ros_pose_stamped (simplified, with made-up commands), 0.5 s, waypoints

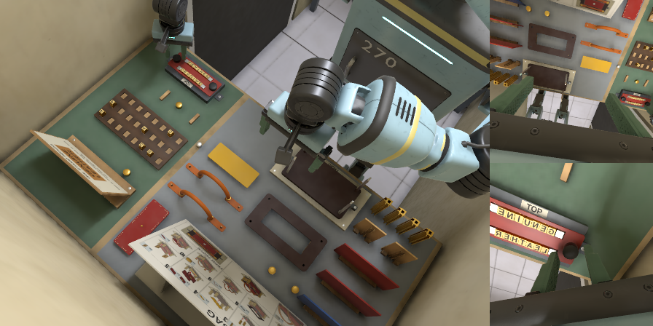R 286 -549 59, 1 1 -100, 59 -81 0, 38. L 459 -60 398, 0 0 -100, 0 -100 0, 110. Base. Camera 796 26 1115, -33 -17 -93, -63 77 9
right_pose: {position: {x: 0.2864, y: -0.5494, z: 0.0586}, orientation: {x: -0.951, y: -0.309, z: -0.007, w: 0.003}}
right_gripper: {position: 0.0378}
left_pose: {position: {x: 0.4588, y: -0.0603, z: 0.3983}, orientation: {x: 1.000, y: 0.001, z: 0.000, w: 0.000}}
left_gripper: {position: 0.1100}
base: {forward: 0.0000, left: 0.0000, turn_left: 0.000}

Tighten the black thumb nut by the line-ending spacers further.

right_pose: {position: {x: 0.2860, y: -0.5502, z: 0.0449}, orientation: {x: -0.950, y: -0.313, z: -0.007, w: 0.003}}
left_pose: {position: {x: 0.4588, y: -0.0604, z: 0.3983}, orientation: {x: 1.000, y: 0.001, z: 0.000, w: 0.000}}
